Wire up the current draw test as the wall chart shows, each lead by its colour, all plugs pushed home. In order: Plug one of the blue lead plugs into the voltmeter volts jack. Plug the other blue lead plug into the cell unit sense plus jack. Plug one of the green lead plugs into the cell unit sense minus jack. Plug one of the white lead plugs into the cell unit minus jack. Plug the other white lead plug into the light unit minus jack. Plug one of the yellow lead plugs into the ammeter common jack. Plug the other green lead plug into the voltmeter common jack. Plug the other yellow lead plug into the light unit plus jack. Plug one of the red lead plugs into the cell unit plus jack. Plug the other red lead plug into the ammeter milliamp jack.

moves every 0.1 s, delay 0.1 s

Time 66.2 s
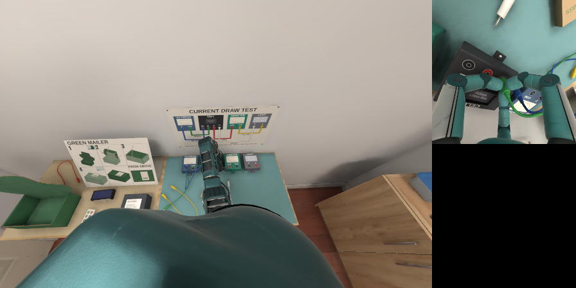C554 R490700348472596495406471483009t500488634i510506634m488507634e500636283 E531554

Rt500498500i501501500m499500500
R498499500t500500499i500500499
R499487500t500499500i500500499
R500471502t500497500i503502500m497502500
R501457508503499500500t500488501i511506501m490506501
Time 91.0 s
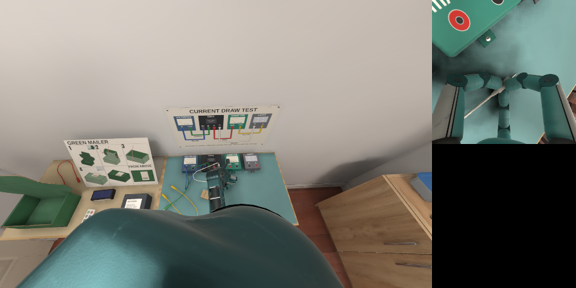C554 R523710326552585496537473411009t500487636i508505633m486508636e506648248 E531554

R500489500t500506496i497499499m508495495
R500485500m509495494
R500484500t500507495i497499499m509494493
R500489500i498499500m509494493
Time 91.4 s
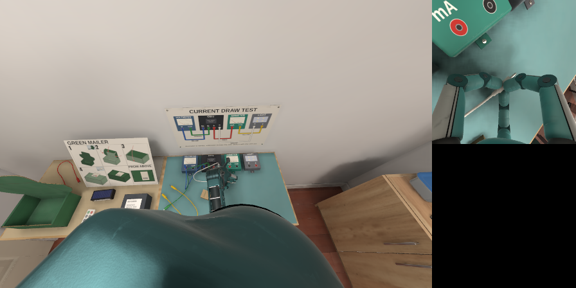C554 R523704327553585497537474411007t500488636i507504632m487508636e506648247 E531554

hold
hold
Ri499500501m509493492
R500497500i500500501m509493492
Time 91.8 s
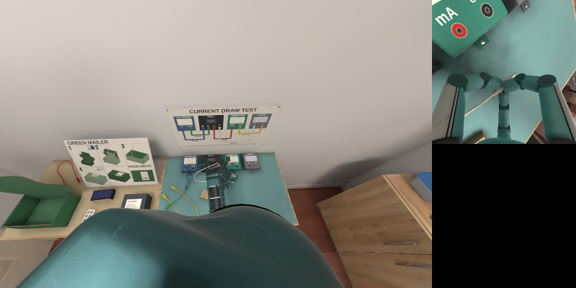C554 R523703326553585497537474411007t500488637i506504632m486508636e506648247 E531554

R500485502m509493492
R502471504501501502500m509493492
R507461509503503509500m509493492
R514460514505506516500t500508494m510492492
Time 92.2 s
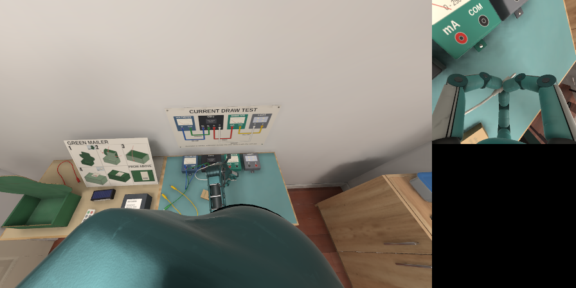C554 R523695327551586497536476410007t500488637i506504633m487508636e506648248 E531554

R522472522508509523500t500509493i498500500m511491490
R528488527510511528500t500510492i497499500m512490489
R532495528511511530500t500508494i500501503m509492492
R532495526511511530500i500501502m509491491
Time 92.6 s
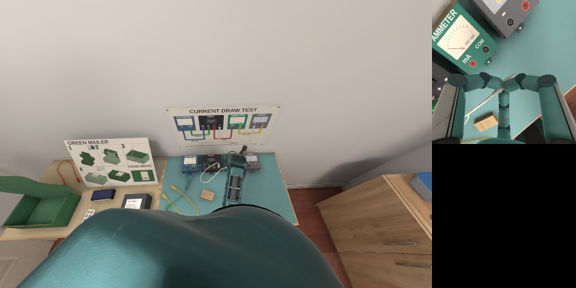C554 R533686338513599506527502404007t500488637i506504633m487508636e512646257 E531554

R531495524511510530500i501501503m509492492
R529496521512510530500i500501502m510491491
R528497518512510528500t500509493i499500501m511490490
R525498515511510526500t500508493i500501501m510491490
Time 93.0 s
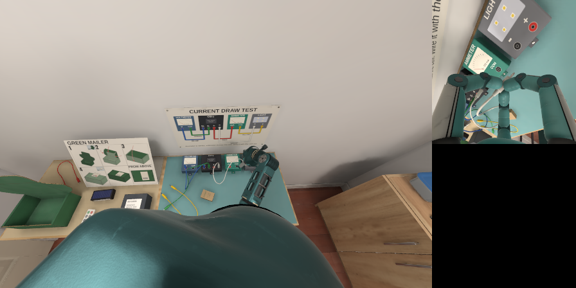C554 R543684347477595520509523403007t500488637i507504634m487508636e521644263 E531554

R520498511509509523500i500501502m509491491
R515500507508508520500i501501502m509491491
R511510504506507516500m509491491
R508520502504505512500i501501502m509491490
